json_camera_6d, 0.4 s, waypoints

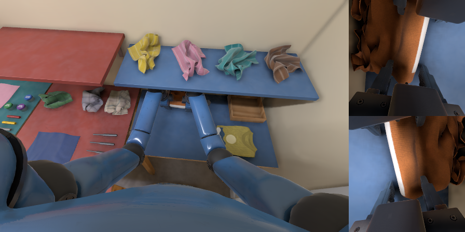R 84 -63 895, -4 22 97, 10 -97 22, 55. L -29 -78 902, 25 24 94, -9 97 -22, 55. Base. Camera 1561, 0 -52 -86
{"right": {"position": [0.084, -0.063, 0.895], "rotation": [-0.994, -0.103, -0.019, 0.096, -0.970, 0.224], "gripper": 0.055}, "left": {"position": [-0.029, -0.078, 0.902], "rotation": [0.964, 0.030, -0.265, -0.091, 0.971, -0.221], "gripper": 0.055}, "base": [0.000, 0.000, 0.000]}

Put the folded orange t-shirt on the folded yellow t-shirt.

{"right": {"position": [0.084, -0.062, 0.896], "rotation": [-0.994, -0.103, -0.019, 0.096, -0.970, 0.224], "gripper": 0.041}, "left": {"position": [-0.029, -0.076, 0.902], "rotation": [0.964, 0.030, -0.265, -0.091, 0.971, -0.221], "gripper": 0.042}, "base": [0.000, 0.000, 0.000]}
